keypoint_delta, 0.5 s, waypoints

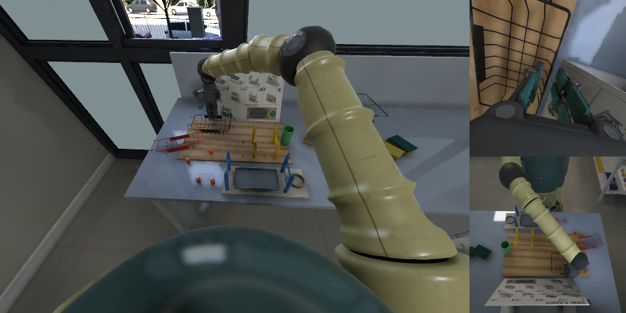R -124 509 750, 0 100 -1, 5 1 100, 26. Camera 576, 0 76 65, 100 0 0

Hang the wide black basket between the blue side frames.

R500512500500500502500499502
